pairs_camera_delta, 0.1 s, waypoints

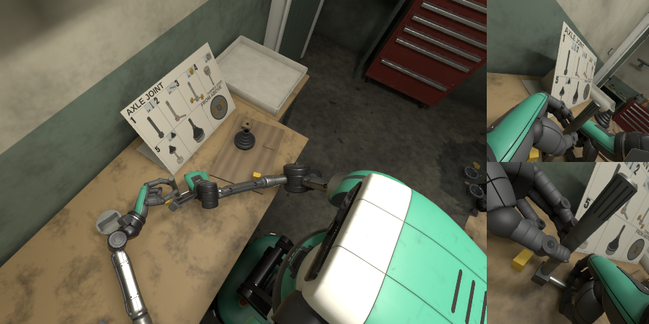R -189 106 902, -16 46 87, -44 -82 36, 1, tips 18 35 106, 19 57 107, 6 45 63, -10 42 56, -22 42 51. L -234 85 800, 81 -23 53, 46 82 -34, 12, tips 15 -31 124, 23 -59 125, 6 -58 125, -10 -43 56, -22 -42 51. Base. Camera 867, 9 -46 -88

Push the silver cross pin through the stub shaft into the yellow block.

R: position x=-4 y=+2 z=-1 rotation rx=+0.4 ry=+0.5 rz=-0.6 grip=-1 thumb thumb_x=+1 thumb_y=+5 thumb_z=-2 index index_x=+0 index_y=-4 index_z=-2 middle middle_x=+0 middle_y=+0 middle_z=+0 ring ring_x=+0 ring_y=+0 ring_z=+0 little little_x=+1 little_y=+0 little_z=+0 | L: position x=+1 y=+0 z=+0 rotation rx=+0.2 ry=+0.7 rz=+0.5 grip=-12 thumb thumb_x=-1 thumb_y=-20 thumb_z=-7 index index_x=-1 index_y=+10 index_z=-4 middle middle_x=+0 middle_y=+8 middle_z=-4 ring ring_x=+0 ring_y=+1 ring_z=+1 little little_x=+0 little_y=+0 little_z=+0 | base forward=+0 left=+0 turn_left=+0.0
